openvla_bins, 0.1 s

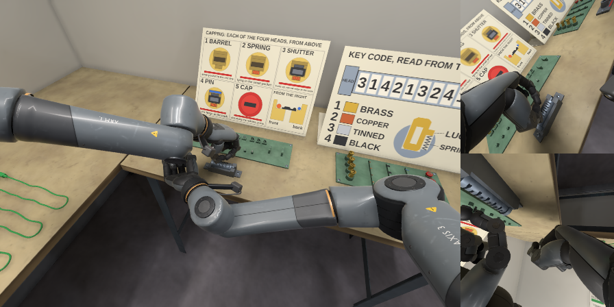R -142 -18 579, -29 -92 26, -59 38 71, 0, tips 38 63 102, 25 42 64, 6 40 65, -13 37 59. L -15 14 625, 0 69 73, -74 48 -46, 0, tips 17 -38 108, 24 -50 109, 6 -44 66, -13 -41 59. Base. Head 6 46. Camera 1322, 0 -69 -72

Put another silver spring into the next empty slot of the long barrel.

128 128 128 128 128 128 0 128 128 128 128 128 128 128 128 128 128 128 128 128 128 128 128 128 128 0 128 128 128 128 128 128 128 128 128 128 128 128 128 128 128 128 128
